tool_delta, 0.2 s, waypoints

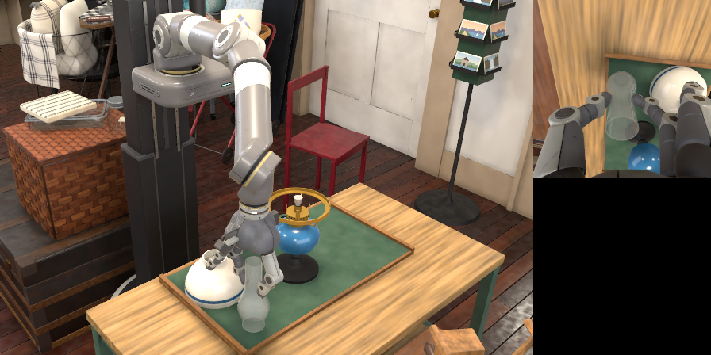R -15 801 986, -1 100 0, -69 -1 72, 32, tips 0 -29 176, 30 107 171, 0 26 178, -30 109 170. Camera 950, 1 48 87, 100 -2 0

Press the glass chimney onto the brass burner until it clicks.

R500501410500500500485t500526490i500502498m500459480r500498501
